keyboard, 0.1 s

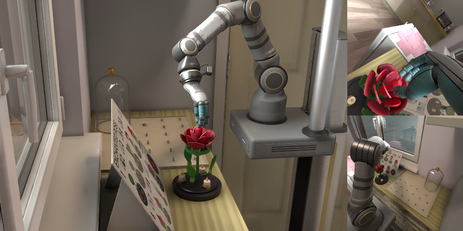R 82 490 1186, 0 100 -2, 30 -2 -96, 21, tips 12 22 104, 19 55 106, 4 57 105. Base. Camera 711, 0 37 93, 100 -1 0

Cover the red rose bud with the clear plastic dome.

> a15 r5 w17 e5 z11 thumb 0 -6 0 index 0 5 0 middle 0 5 0
